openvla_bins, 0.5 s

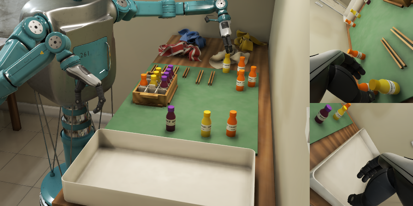R -213 14 1198, -8 97 22, 96 13 -26, 42, tips 15 18 124, 21 75 126, 4 75 126. L 371 -277 1898, 26 86 43, 3 -45 89, 43, tips 15 -18 124, 21 -76 125, 4 -75 125. Base. Camera 1560, 0 -89 -46

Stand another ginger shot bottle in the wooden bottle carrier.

128 128 128 128 128 128 112 128 128 128 128 128 128 128 128 128 129 151 140 130 129 126 66 128 121 128 128 134 128 128 136 128 128 128 128
